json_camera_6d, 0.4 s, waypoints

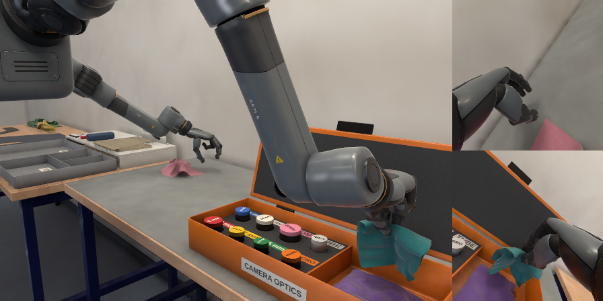R 277 120 616, 37 78 50, 64 -60 48, 0, tips 14 32 124, 24 48 124, 6 50 124, -14 43 56. L -66 27 1434, 25 94 24, -96 27 -6, 42, tips 17 -17 123, 26 -76 124, 6 -76 124, -13 -40 67. Camera 397, 0 -98 -21
{"right": {"position": [0.277, 0.120, 0.616], "rotation": [-0.679, -0.145, 0.720, 0.637, -0.605, 0.478], "gripper": 0.000, "thumb": [0.014, 0.032, 0.124], "index": [0.024, 0.048, 0.124], "middle": [0.006, 0.050, 0.124], "ring": [-0.014, 0.043, 0.056]}, "left": {"position": [-0.066, 0.027, 1.434], "rotation": [0.122, 0.211, -0.970, -0.961, 0.271, -0.062], "gripper": 0.042, "thumb": [0.017, -0.017, 0.123], "index": [0.026, -0.076, 0.124], "middle": [0.006, -0.076, 0.124], "ring": [-0.013, -0.040, 0.067]}}

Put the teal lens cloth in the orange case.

{"right": {"position": [0.274, 0.156, 0.625], "rotation": [-0.673, -0.148, 0.725, 0.638, -0.612, 0.467], "gripper": 0.000, "thumb": [0.019, 0.054, 0.117], "index": [0.023, 0.038, 0.120], "middle": [0.006, 0.042, 0.120], "ring": [-0.013, 0.043, 0.056]}, "left": {"position": [-0.066, 0.026, 1.434], "rotation": [0.122, 0.212, -0.970, -0.961, 0.271, -0.061], "gripper": 0.042, "thumb": [0.017, -0.017, 0.123], "index": [0.026, -0.076, 0.124], "middle": [0.006, -0.077, 0.124], "ring": [-0.013, -0.040, 0.067]}}
